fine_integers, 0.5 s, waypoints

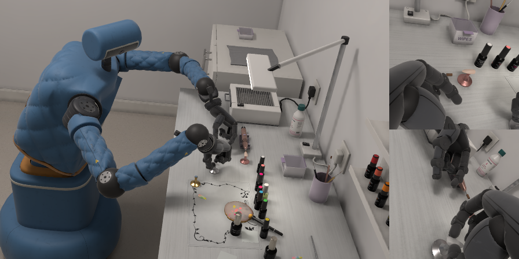R 677 -358 28, 11 7 -99, 66 74 13, 1, tips 17 32 108, 25 56 109, 6 43 75, -13 40 66. L 701 -232 42, -13 -74 -66, -97 -3 23, 16, tips 17 -24 124, 26 -69 125, 6 -44 75, -13 -41 66. Camera 562 -1590 941, 2 85 -53, 100 3 9
67660,-35752,2821,10842,28596,1623,107,1705,3237,10764,2477,5637,10936,560,4350,7497,-1311,4026,6649,70063,-23172,4205,17720,-15607,5486,1569,1721,-2419,12371,2551,-6881,12470,560,-4394,7460,-1314,-4062,6647

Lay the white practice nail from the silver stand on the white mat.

68091,-34279,3882,10477,28769,1639,0,1819,3587,10609,2472,5237,10693,560,4356,6942,-1317,4030,6094,70070,-23182,4194,17720,-15607,5484,1571,1690,-2372,12340,2571,-6918,12493,560,-4395,7471,-1310,-4057,6689
